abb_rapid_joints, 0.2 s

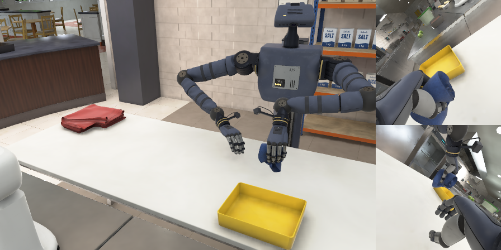R joints 40 73 -82 128 -18 -13 76, 411 -146 57, 31 35 -88, 59 65 47, 38, tips 15 20 124, 21 73 126, 4 73 125, -13 74 122, -28 76 109. L joints 84 24 -98 108 38 -81 93, 551 30 126, 10 1 -99, -99 -3 -10, 11, tips 16 -29 125, 21 -57 126, 4 -54 126, -13 -49 122, -28 -50 109. Torso joints 692. Base. Camera 1696 211 783, -82 -39 -41, -42 91 -4
T_ROB_R: MoveAbsJ [40.5,72.6,-82.5,127.6,-17.9,-12.7,75.9], vmax, fine, tool0;
T_ROB_R: g_MoveTo 38.3;
T_ROB_R: Set_thumb [15.0,20.2,124.5];
T_ROB_R: Set_index [20.8,73.4,125.6];
T_ROB_R: Set_middle [4.2,73.5,125.2];
T_ROB_R: Set_ring [-12.6,73.7,121.8];
T_ROB_R: Set_little [-27.8,76.3,109.5];
T_ROB_L: MoveAbsJ [84.2,24.4,-98.3,107.8,38.3,-81.4,93.1], vmax, fine, tool0;
T_ROB_L: g_MoveTo 11.1;
T_ROB_L: Set_thumb [16.0,-29.4,124.7];
T_ROB_L: Set_index [21.1,-56.7,125.6];
T_ROB_L: Set_middle [3.7,-54.3,125.9];
T_ROB_L: Set_ring [-12.6,-48.7,121.6];
T_ROB_L: Set_little [-27.5,-50.4,109.4];
Set_torso [692.1];
Set_base [0.0,0.0,0.0];

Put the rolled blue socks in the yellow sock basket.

T_ROB_R: MoveAbsJ [40.5,72.6,-82.5,127.3,-17.8,-12.6,75.9], vmax, fine, tool0;
T_ROB_R: g_MoveTo 38.2;
T_ROB_R: Set_thumb [15.1,20.6,124.7];
T_ROB_R: Set_index [20.8,73.5,125.5];
T_ROB_R: Set_middle [4.3,73.5,125.1];
T_ROB_R: Set_little [-27.8,76.0,109.4];
T_ROB_L: MoveAbsJ [84.2,24.2,-98.3,107.5,38.3,-81.3,93.0], vmax, fine, tool0;
T_ROB_L: g_MoveTo 0.0;
T_ROB_L: Set_thumb [15.1,-32.3,123.7];
T_ROB_L: Set_index [21.0,-54.5,124.9];
T_ROB_L: Set_middle [3.9,-53.8,124.8];
T_ROB_L: Set_ring [-12.4,-47.8,121.2];
T_ROB_L: Set_little [-27.4,-50.3,109.4];
Set_base [3.1,0.0,-0.6];
